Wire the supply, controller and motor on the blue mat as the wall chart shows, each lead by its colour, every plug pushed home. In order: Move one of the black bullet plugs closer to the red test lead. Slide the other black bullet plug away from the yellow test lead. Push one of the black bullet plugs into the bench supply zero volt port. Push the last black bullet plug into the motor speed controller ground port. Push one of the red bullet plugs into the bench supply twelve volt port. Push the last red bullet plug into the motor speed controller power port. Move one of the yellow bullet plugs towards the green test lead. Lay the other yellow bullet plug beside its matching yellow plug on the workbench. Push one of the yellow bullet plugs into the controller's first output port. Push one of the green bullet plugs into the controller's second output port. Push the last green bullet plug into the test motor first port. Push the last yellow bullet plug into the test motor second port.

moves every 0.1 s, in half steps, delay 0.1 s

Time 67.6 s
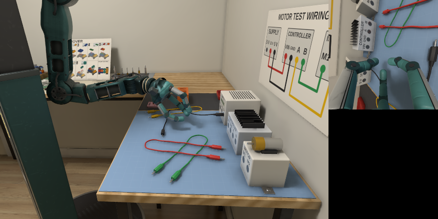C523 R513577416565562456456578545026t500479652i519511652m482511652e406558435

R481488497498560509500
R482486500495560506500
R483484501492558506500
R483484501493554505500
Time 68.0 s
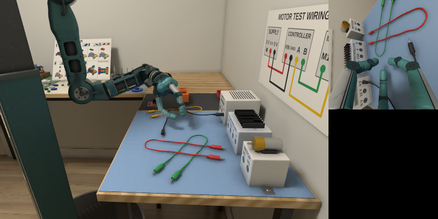C523 R508575415540565435471576559026t500479652i519511652m482511652e419559439

R483486501493546502500
R487488499494534500500
R492492501496524502500
R494494500499514502500
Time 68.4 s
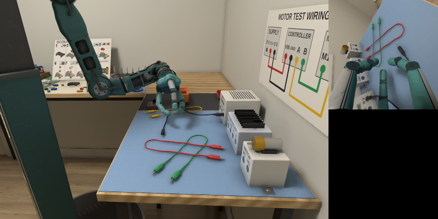C523 R504572415514562423490578562026t500479652i519511652m482511652e434557445

hold
R501500498
hold
hold
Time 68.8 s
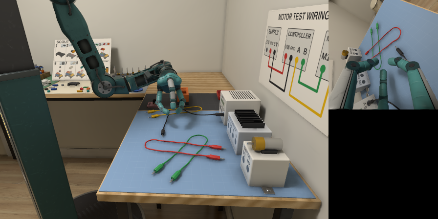C523 R503571415509562422493578562026t500479652i519511652m482511652e436556446

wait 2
R484512488498502499500
R467526477497504500500
R461540472
R464548474500504500500
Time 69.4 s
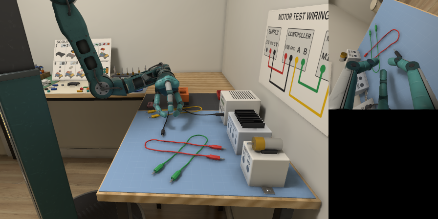C523 R499575412508561421494579561026t500479652i519511652m482511652e431557443

R476548482
R489540491
R497530497
R499520502t500503500i498499500m502499500
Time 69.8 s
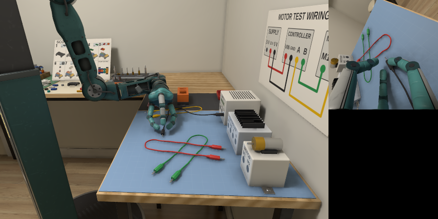C523 R495584408507561421495579561026t500479652i519511652m482511652e428558442

R499512502t500508500i493496500m507496500
R500508500t500502499i498499499m502499499
Rt500505498i494496497m506496497
R503506500t500508496i490494495m510494495
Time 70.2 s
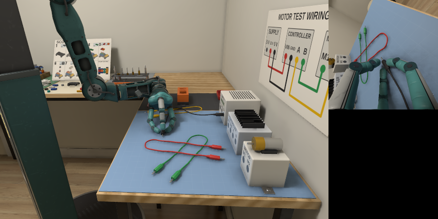C523 R494587409507561421495579561016t500483652i514508652m486508652e428558442

hold
hold
hold
R501504498
